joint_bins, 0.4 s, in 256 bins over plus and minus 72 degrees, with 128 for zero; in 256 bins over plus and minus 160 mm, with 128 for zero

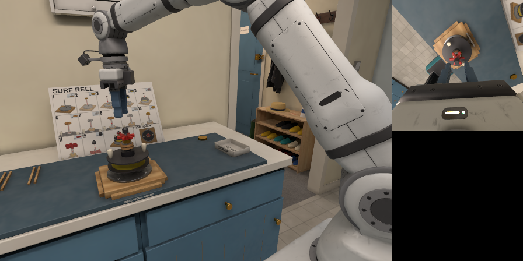R joints -24 31 72 -1 77 150, 614 248 230, 0 -1 -100, 82 -58 0, 32. Torso joints 521. Camera -42 404 381, 80 -50 -31, -53 -85 -1

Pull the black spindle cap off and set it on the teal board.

128 128 131 128 126 128 75 128
